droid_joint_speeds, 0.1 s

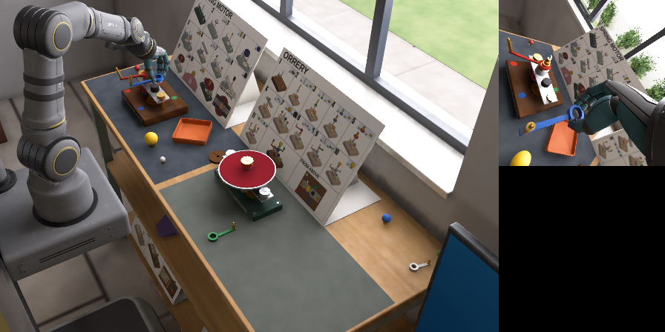R joints -24 8 13 115 -17 22 21, 425 272 197, 0 -1 -100, 87 49 -1, 23, tips 12 20 104, 21 55 106, 6 56 105. Torso joints 529. Base. Camera -42 -1007 1043, 38 64 -66, 86 -52 0

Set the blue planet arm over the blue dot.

[0.43, 0.41, 0.56, -0.46, 0.63, 0.10, -1.30, 0.89, 0.000, 0.000, 0.000, 0.000, 0.000, 0.000, 0.000, 0.000, 0.000, 0.000, 0.000, 0.000, 0.00]
